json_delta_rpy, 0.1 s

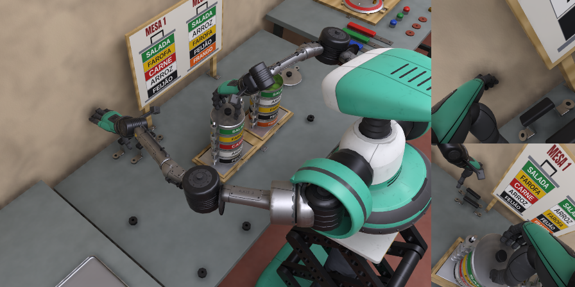R 489 32 231, 1 0 -100, 100 -1 1, 57, tips 15 11 125, 21 82 126, 4 83 125, -13 82 122, -28 84 109. L 790 264 111, 28 -1 -96, -96 8 -28, 96, tips 15 31 112, 21 -123 112, 3 -125 113, -12 -125 109, -30 -120 89. Base. Camera -93 790 1201, 41 -50 -76, -77 -64 0

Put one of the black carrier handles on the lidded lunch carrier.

{"right": {"position": {"x": 0.2, "y": 0.1, "z": 1.9}}}
